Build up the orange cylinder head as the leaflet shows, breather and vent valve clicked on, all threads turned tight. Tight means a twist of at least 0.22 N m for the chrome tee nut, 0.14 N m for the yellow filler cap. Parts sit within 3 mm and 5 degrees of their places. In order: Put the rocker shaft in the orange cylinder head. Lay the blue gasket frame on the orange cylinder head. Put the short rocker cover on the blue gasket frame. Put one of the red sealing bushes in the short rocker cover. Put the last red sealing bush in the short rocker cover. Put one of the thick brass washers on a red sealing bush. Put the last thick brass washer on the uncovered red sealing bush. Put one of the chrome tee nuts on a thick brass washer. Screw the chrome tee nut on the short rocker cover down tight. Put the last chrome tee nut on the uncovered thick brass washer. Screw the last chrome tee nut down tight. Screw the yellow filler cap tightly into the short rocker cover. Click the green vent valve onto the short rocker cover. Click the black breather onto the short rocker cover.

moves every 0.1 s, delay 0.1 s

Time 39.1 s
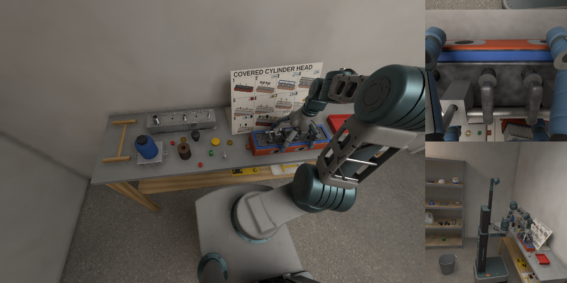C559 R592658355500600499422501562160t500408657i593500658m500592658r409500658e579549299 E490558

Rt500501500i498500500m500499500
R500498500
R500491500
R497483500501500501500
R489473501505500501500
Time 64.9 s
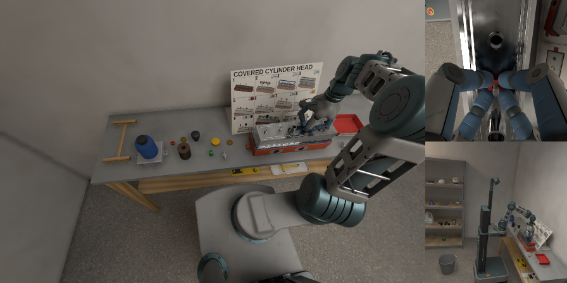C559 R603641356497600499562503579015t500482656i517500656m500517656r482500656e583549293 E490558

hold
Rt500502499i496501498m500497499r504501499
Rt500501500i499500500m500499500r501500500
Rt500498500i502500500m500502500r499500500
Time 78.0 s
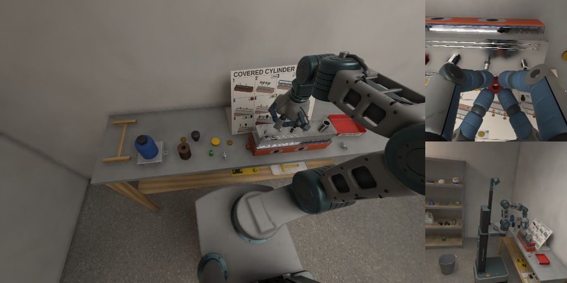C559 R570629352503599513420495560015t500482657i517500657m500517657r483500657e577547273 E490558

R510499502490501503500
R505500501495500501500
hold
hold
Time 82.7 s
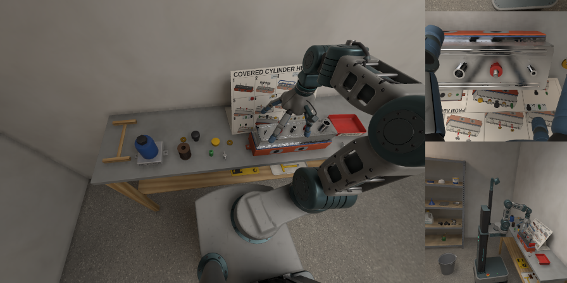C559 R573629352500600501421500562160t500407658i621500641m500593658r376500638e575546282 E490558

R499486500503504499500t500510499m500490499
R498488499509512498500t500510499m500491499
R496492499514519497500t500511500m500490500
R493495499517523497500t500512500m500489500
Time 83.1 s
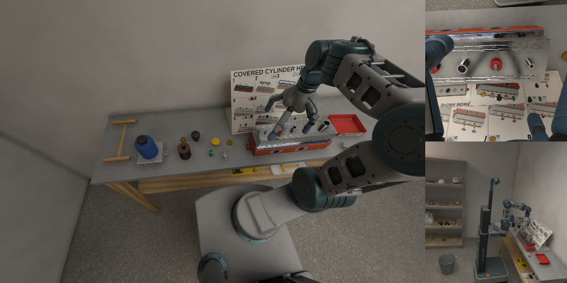C559 R572625352502600507426497567140t500421657i624500638m500580658r376500638e575547277 E490558

R489501500517525499500t500512500m500489500e515504477
R485507501515526503500t500512500m500489500e515502486
R480512501514527506500t500512500m500489500e514502495
R475515503512527509500t500512500m500489500e511501503
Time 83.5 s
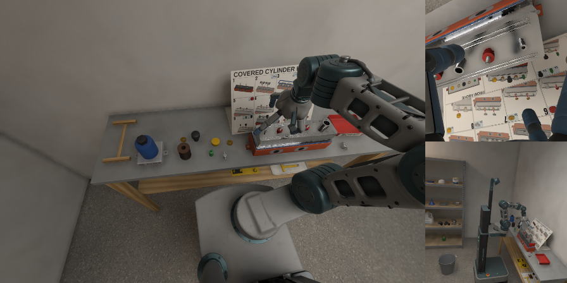C559 R568625353510595528455479587111t500437657i624500638m500567658r376500638e581548268 E490558

R470515502510527512500t500512500m500489500e505499509
R466513501508527514500t500512494m500488500e500497513
R463512498505527515500t500512484m500488499
R461513496501527517500t500512475m500488490
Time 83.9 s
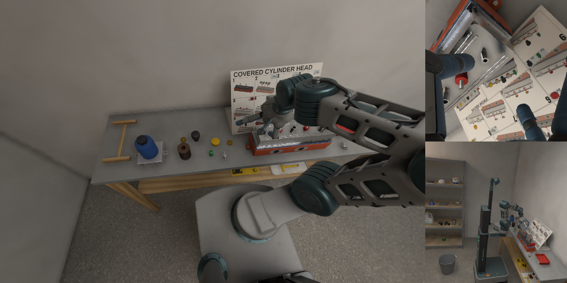C559 R556631354509592539497461592082t500453656i624500638m500554658r376500638e583548271 E490558

R461517493497527517500t500512477m500488481
R463521489494527516500t500510486m500486472
R464524491491527514500t500503495m500488478
R466525496488526512500t500503499m500491487
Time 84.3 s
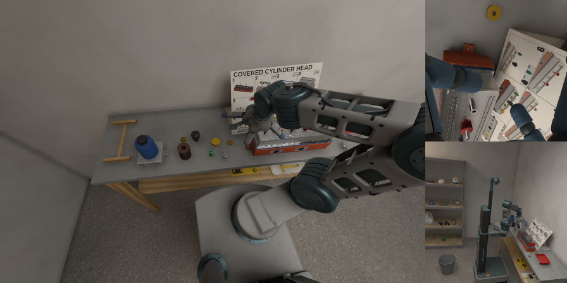C559 R539638351503594535542467585049t500469629i624500638m500537641r376500638e579547280 E490558

R469522504485524509500t500506496i499500501m500495499r501500501
R473518512482521505500t500501499i500500499m500498498r501500500
R480513516483517503500i500500499m500499499r500500499
R487508515487511501500t500498501i501500499r499500499
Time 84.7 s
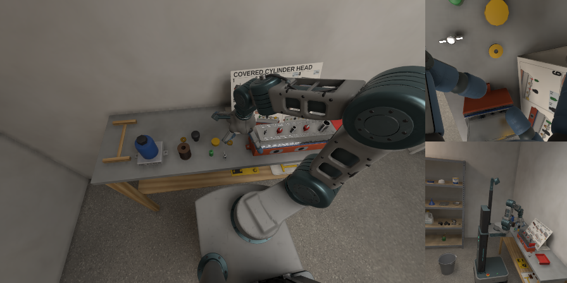C559 R526648352500599514573490568036t500473627i623500639m500529629r377500639e566547295 E490558

R493503510492506501500
hold
hold
hold
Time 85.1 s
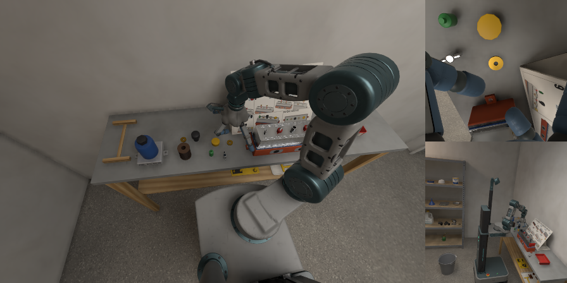C559 R522650355500600500580500559038t500471628i625500637m500528628r375500637e560549305 E490558

hold
R500507500
R500515500
R500527500
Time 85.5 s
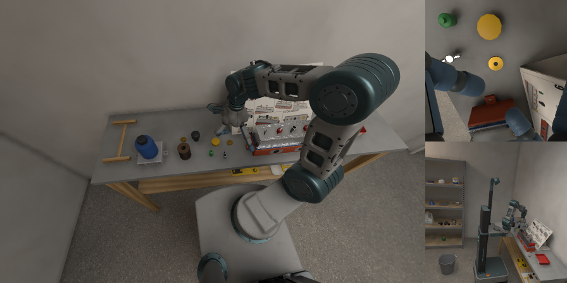C559 R522651355500600500580500560038t500471628i625500638m500528628r375500638e560549305 E490558

R500538500
R501545500
R501545500
R500535500
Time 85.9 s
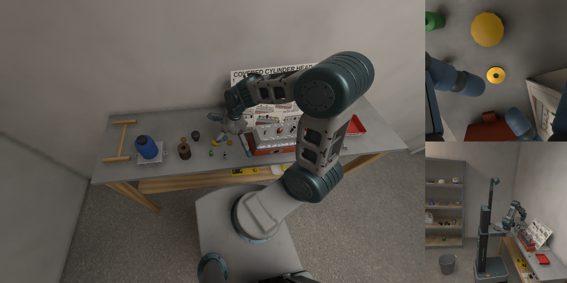C559 R522666355500600500580500560038t500471628i625500638m500528628r375500638e555553312 E490558

R500524499
R500514499
R500508500
R501506500i498500502r502500502
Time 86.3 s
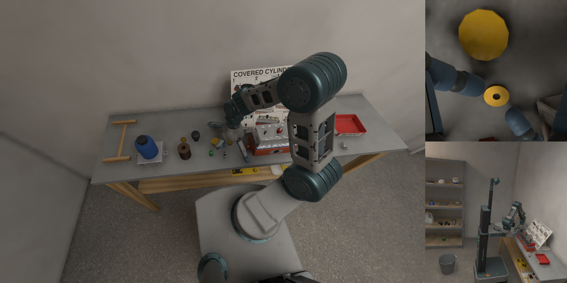C559 R522677355500600500580500560038t500471628i626500636m500528628r374500636e550556319 E490558

Rr504500504
Ri496500504r506500505
Ri495500505r506500506
Rt500506500m500494500
R501505500t500512500i496500504m500488500r505500505
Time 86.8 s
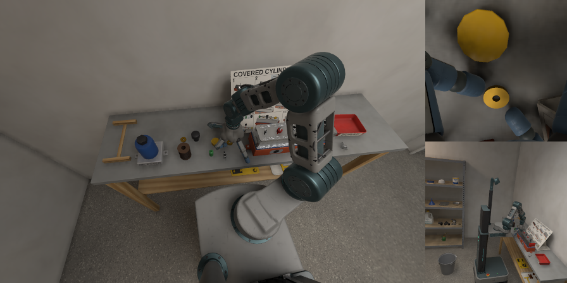C559 R522678356500600500580500560038t500471628i627500635m500528628r372500634e550557319 E490558

R501507500t500512500m500488500r505500505
R501507499t500502499m500499499r505500505
R501506499t500501498i495500505m500497497r507500506
R501501499t500502498i493500507
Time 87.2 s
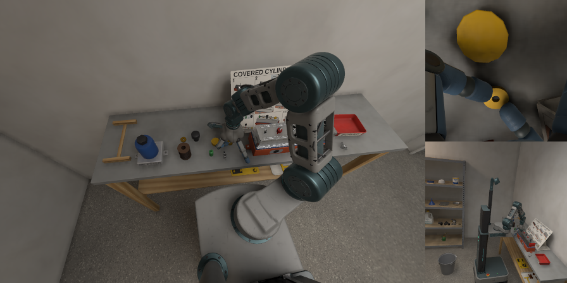C559 R522678356500600501580500560020t500481628i628500634m500520628r371500633e550557319 E490558

R501494499m500496497r506500506
R500485500m500496498r508500507
R500477499501500500500t500502498i493500507r508500507
R499469495506499501500i492500506r507500506
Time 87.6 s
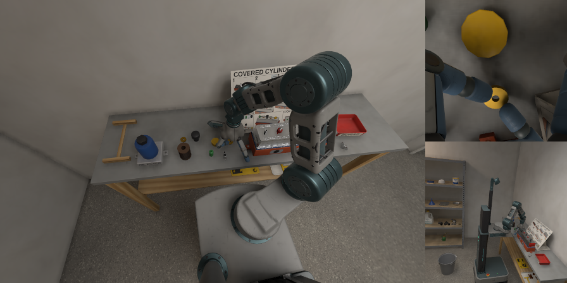C559 R522673355500600501580500560018t500481628i621500641m500519627r378500639e551555317 E490558

R499464490512499501500t500503498i492500506r507500505
R509459487514498500500i493500505m500496497r507500505
R521457487513497498500i493500505r507500505
R534460489511497496500i493500505r507500505
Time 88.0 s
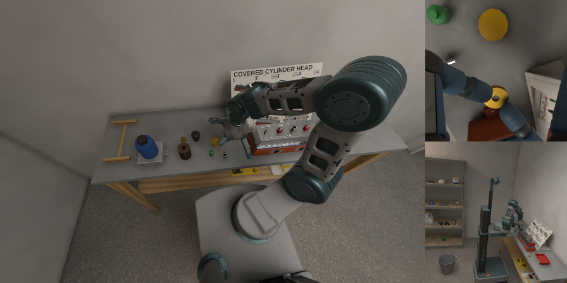C559 R525657352499598517579490561018t500481627i612500647m500519628r386500646e561548301 E490558

R542464491510497495500i493500505r507500504
R547468494508497493500i494500503r507500504e533500456
R550473498508498492500i498500501r506500504
R552478502508498491500
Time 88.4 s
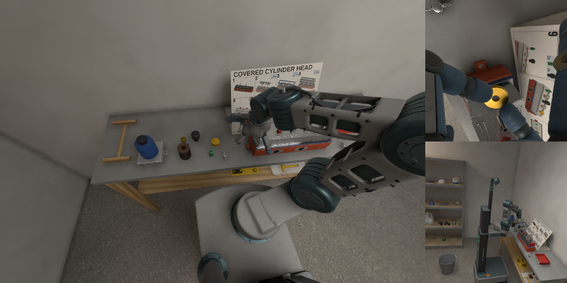C559 R543642349505595532575476562018t500481627i604500653m500519628r394500651e577546281 E490558

R554483506507498491500i497500501r505500503e510501469
R556487510505498491500r506500503e499499473
R557490510502498492500e491499480
R557493510496497495500i495500502e488499489
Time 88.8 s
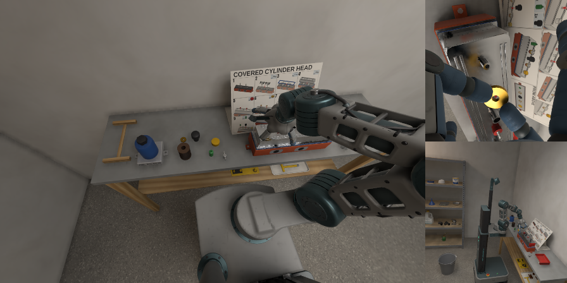C559 R566635352514590540568462562018t500481627i602500654m500519628r400500654e582547267 E490558

R557494509491496498500e487498503
R555495507485496502500
R551496505481495505500
R542497505481496507500
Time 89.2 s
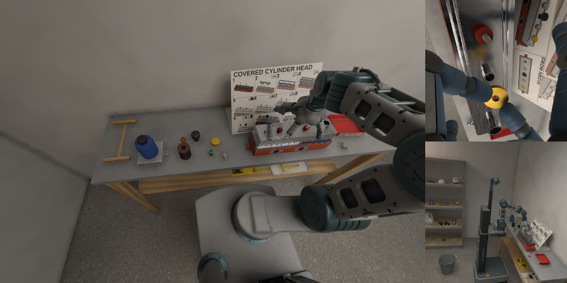C559 R590633355512596525564473572018t500481627i598500655m500519628r402500655e578546269 E490558

R532499505483497507500
R521500504487498506500
R513501504491498505500
hold
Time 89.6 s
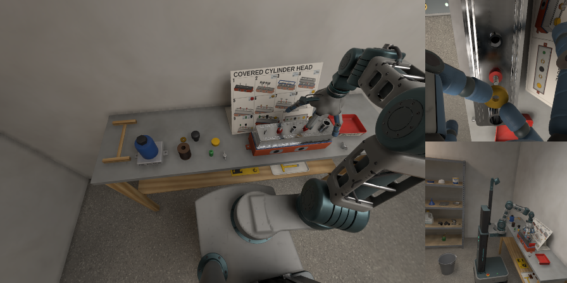C559 R602632356501600503562497578018t500481627i597500655m500519628r402500655e581548285 E490558

R501500501499500501500
hold
hold
hold
hold
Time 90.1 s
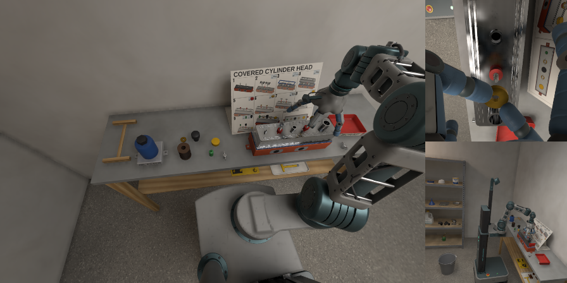C559 R603632356499600501562500579018t500481627i597500655m500519628r402500655e583549289 E490558

R500506500500500499500
R500512501
R499516501
R500518500
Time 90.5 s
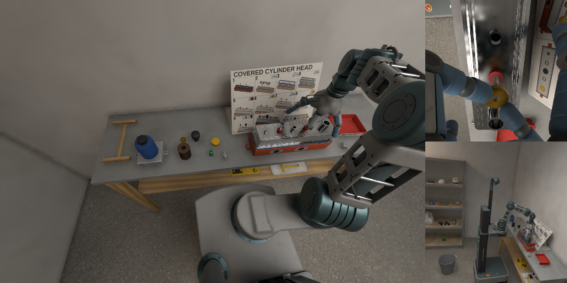C559 R603636356500600501562499579018t500481627i597500655m500519628r402500655e583549289 E490558

R500518499
R500518500
R500514500
R500510500
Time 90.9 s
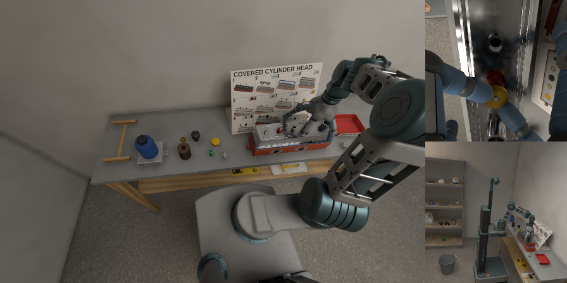C559 R603644356500600501562499579018t500481627i597500655m500519628r402500655e583550292 E490558

R500505500
hold
hold
hold
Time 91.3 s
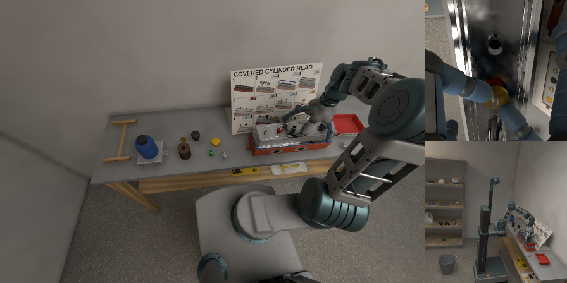C559 R603645356500600501562499579018t500481627i597500655m500519628r402500655e584550293 E490558

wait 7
R500500500499500500500t500501499m500497498
Rt500501500m500499500
Rt500498500m500502500
Rt500496500m500505500
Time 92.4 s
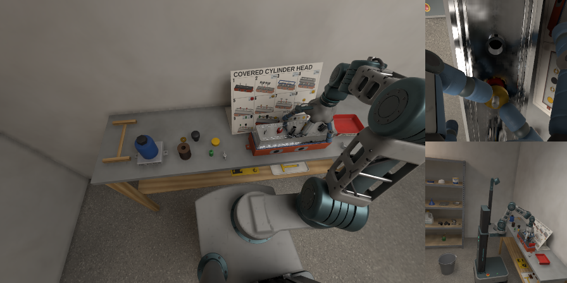C559 R603645356500600500562500579018t500481628i597500655m500519628r402500655e584550293 E490558

Rt500490500i506500497m500510500r494500497
Rt500492500i516500491m500508500r486500492
Ri518500489r485500491
Ri514500491r486500491
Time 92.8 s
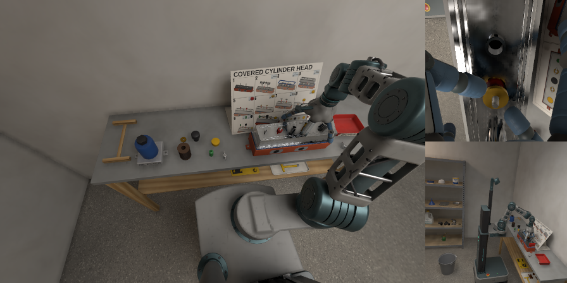C559 R603645356500600500562500579036t500472628i607500651m500527628r393500651e584550293 E490558

Ri511500492r489500492
Ri508500494r491500493
R500496500i507500494r493500494
R500489500r495500496
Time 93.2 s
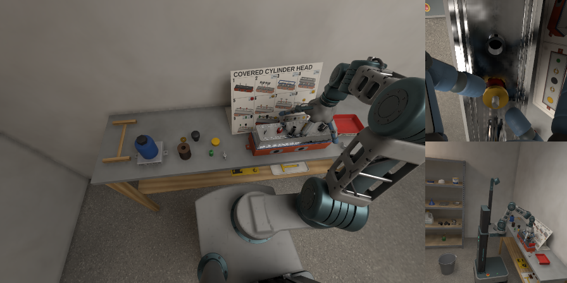C559 R603645356500600500562500579037t500472628i621500641m500528628r380500642e584550293 E490558

R494484499503500499500
R484482498507500498500
R470482496511500498500
R454486495512500499500
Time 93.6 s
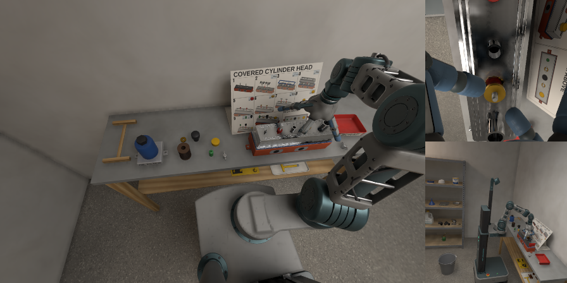C559 R598639356502600507562493578038t500472628i624500638m500528628r376500638e581548288 E490558

R443491494512500501500
R438495494512500502500
R438497493511499504500
R438497494509499505500
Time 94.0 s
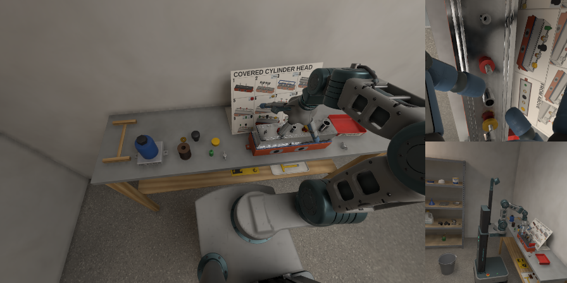C559 R574635354502597525562479576038t500472628i624500638m500528628r376500638e577546272 E490558

R438497495508499506500e507500492
R437498495506499507500
R437499494505498507500
R437500497503498508500
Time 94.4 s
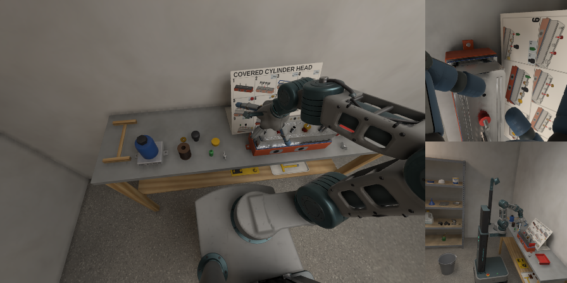C559 R547634352494593536563476574038t500472628i624500638m500528628r376500638e580547268 E490558

R438502498502498509500
R438504499502498509500
R438508501501498508500
R438512503501498508500
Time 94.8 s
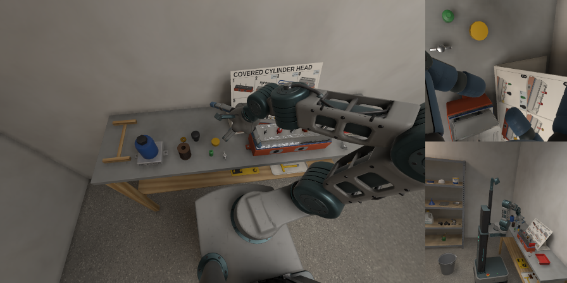C559 R520635351482590539564481574038t500472628i624500638m500528628r376500638e579547278 E490558

R439516502501498508500
R440518500501498507500e466502535
R442518496501499505500e462503533
R444518491501499504500e460503528
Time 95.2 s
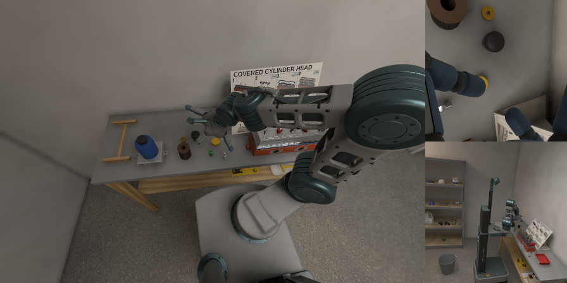C559 R494642351473588539564486576038t500472628i624500638m500528628r376500638e566547292 E490558

R452514487501499503500e463503521
R467509488e473502514
R482505491e485501507
R493502495e494500503
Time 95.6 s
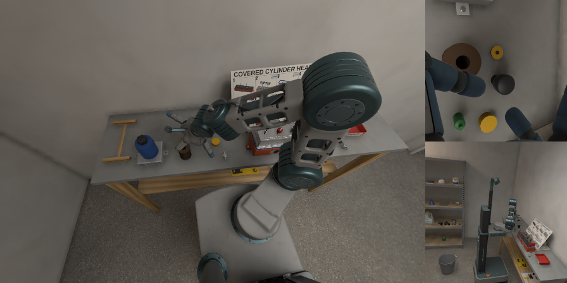C559 R476647346470587540564488576038t500472628i624500638m500528628r376500638e551548302 E490558

hold
hold
hold
hold
R496503503497500498500
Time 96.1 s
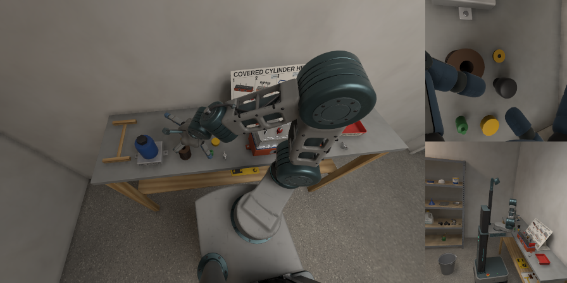C559 R475647346469587540564488576038t500472628i624500638m500528628r376500638e549548303 E490558

R491507508493500495500
R485511518486500490500
R482516527480500485500
R480524531478500483500
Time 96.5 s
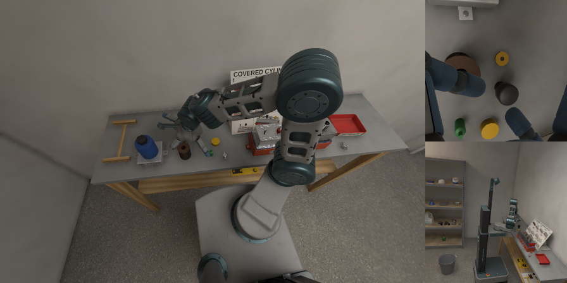C559 R471651351480594526563492577038t500472628i624500638m500528628r376500638e542549308 E490558

R480532528479500484500
R486539519486500489500
R493543510493500495500
R499539503
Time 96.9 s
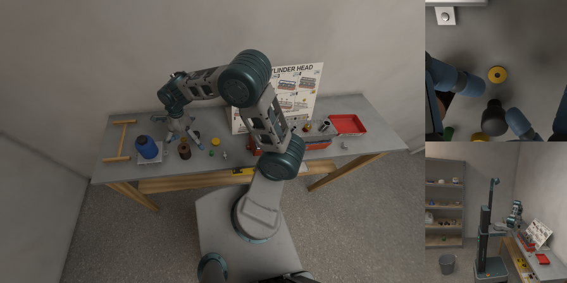C559 R465666359500600501562499579038t500472628i624500638m500528628r376500638e519560326 E490558

R500532501
R501521501
R500511501500500500500
R501507500r501500501
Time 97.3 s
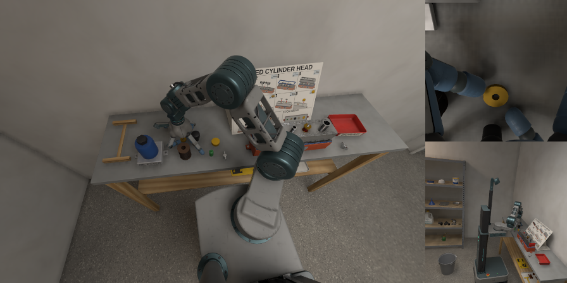C559 R464677360500600500562500579038t500472628i626500636m500528628r374500636e512566331 E490558

Ri498500502r502500502
Ri498500502
Rr504500503
Rt500506500i496500504m500494500r503500503
R501507500t500512500m500488500
R501509500t500512500m500488500
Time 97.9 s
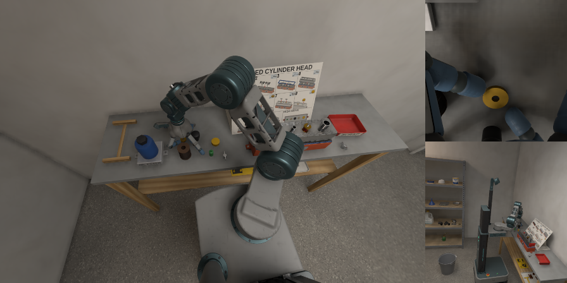C559 R464677360500600500562500579035t500473628i628500634m500527628r372500635e511567332 E490558

Rt500502499m500499499
Rt500500498i494500506m500498497r507500507
R502502500i493500507
R502493500t500502499m500496498
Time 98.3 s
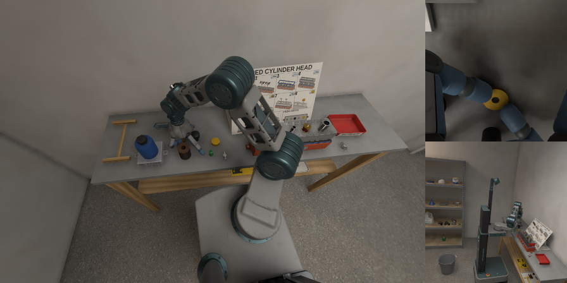C559 R464678360500600500562500579020t500481627i629500633m500520627r371500633e511567332 E490558

R501483500i494500506r507500507
R503472499502500501500i494500506r507500507
R509462497505500503500t500501500i493500506m500498500r507500506
R509472497t500500502i498500502m500501503r503500503
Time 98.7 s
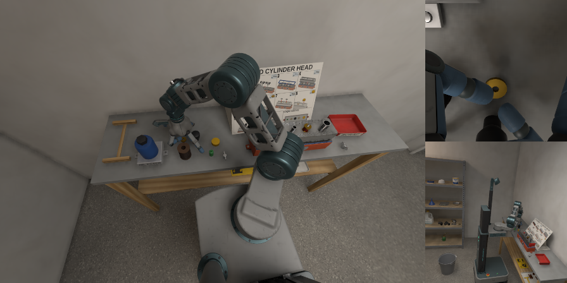C559 R464671360500600501562500579015t500483626i623500639m500516625r378500640e515563329 E490558

Rt500504502i503500497m500497503r496500496
Rt500500501i504500496m500500501
R500501500500500500500t500501500i503500497m500499500
Rt500501499i501500499m500499499
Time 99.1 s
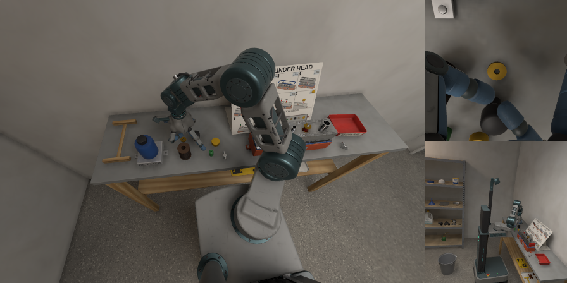C559 R467664359497600504562498579011t500485628i623500639m500515627r378500640e520559325 E490558

Rt500501500i501500499m500499500r499500499
Rt500501500i500500501
R499500500i499500501m500499499
R497500501498500499500t500496500m500504500
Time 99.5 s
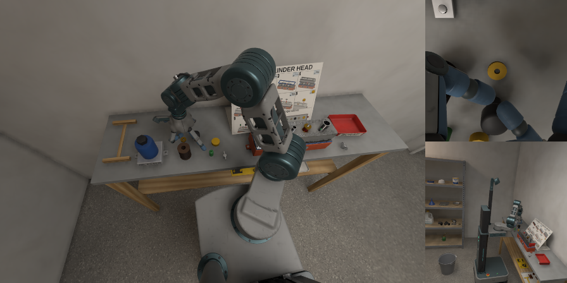C559 R467664359497600504562498579010t500485627i624500638m500514627r376500639e520559326 E490558

R494504502497500498500t500489501i500500499m500511501
R493514502497500498500t500487500m500514501
R495523501
R498528501
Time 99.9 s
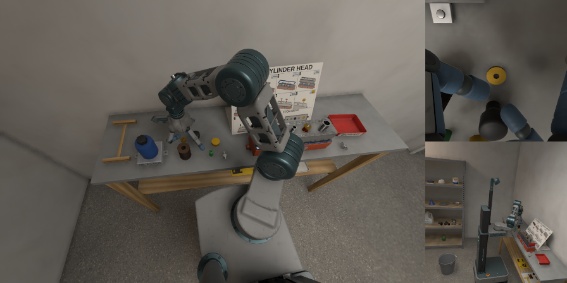C559 R465667360499600501562500579028t500476628i624500639m500523627r376500638e517561328 E490558

R500528500500500500500
R500520500
R499510500
hold
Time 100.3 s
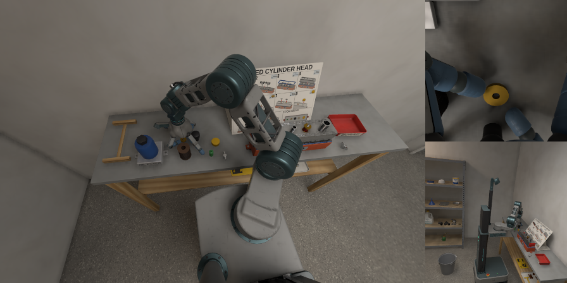C559 R464677360500600500562500579038t500472627i625500637m500529628r374500637e512565331 E490558

R501506499
Rr503500503
Ri497500503r504500504
R501506500t500508500i497500503m500492500r504500503
R501509500t500512500m500488500r503500503
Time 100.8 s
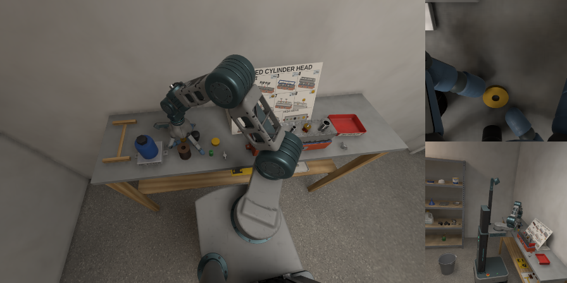C559 R464677360500600500562500579037t500472627i627500635m500528628r373500635e511566331 E490558

R501511499t500512500m500488500
Rt500501499m500499499
R501507500t500500498i494500506m500498497
R501501500t500501498i493500507r507500507
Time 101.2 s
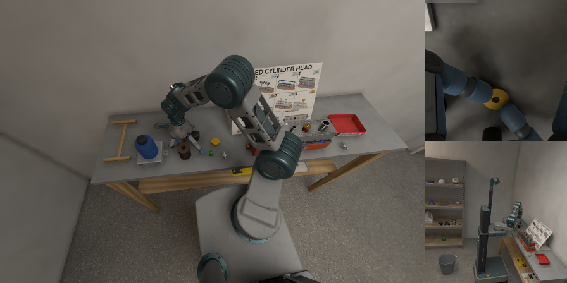C559 R464678360499600501562500579019t500481627i628500634m500520627r370500632e511566332 E490558

R501491500i493500507m500497498
R502481499i493500507
R505471499501500500500t500502499i493500507r506500506
R513461498505500502500i492500506m500497498r507500506
